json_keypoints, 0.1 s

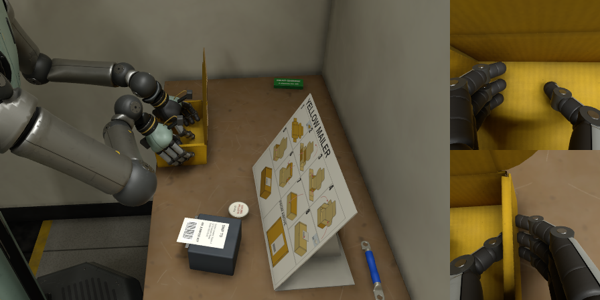R 486 12 44, 56 -20 -81, -29 -96 4, 3, tips 0 -25 144, 23 -4 145, 0 -5 145, -23 -5 144. L 554 164 27, 56 -6 -83, -32 -94 -15, 47, tips 0 33 145, 23 -32 147, 0 -32 147, -23 -35 147. Base. Camera 246 -963 942, 27 70 -66, 93 -37 -2
{"right": {"points": [418.8, 36.1, 140.4, 489.1, 23.2, 43.3, 482.5, 1.1, 44.2], "thumb": [0.0, -25.3, 143.8], "index": [23.0, -4.1, 145.0], "middle": [0.0, -4.5, 144.8], "ring": [-23.0, -5.0, 144.4]}, "left": {"points": [487.1, 170.9, 126.7, 543.7, 132.8, 22.4, 564.9, 195.7, 32.5], "thumb": [0.0, 33.3, 145.1], "index": [23.0, -31.6, 146.6], "middle": [0.0, -31.5, 146.7], "ring": [-23.0, -35.2, 146.7]}, "base": [0.0, 0.0, 0.000]}

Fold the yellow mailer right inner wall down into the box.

{"right": {"points": [418.7, 34.1, 140.3, 488.4, 19.5, 43.2, 482.6, 0.3, 44.0], "thumb": [0.0, 4.7, 129.8], "index": [23.0, -20.4, 135.1], "middle": [0.0, -19.0, 136.1], "ring": [-23.0, -18.6, 135.8]}, "left": {"points": [487.8, 172.6, 120.4, 543.7, 133.1, 16.3, 565.2, 196.2, 25.6], "thumb": [0.0, 32.9, 145.2], "index": [23.0, -32.1, 146.6], "middle": [0.0, -32.0, 146.8], "ring": [-23.0, -36.2, 147.7]}, "base": [15.1, -44.8, 0.054]}
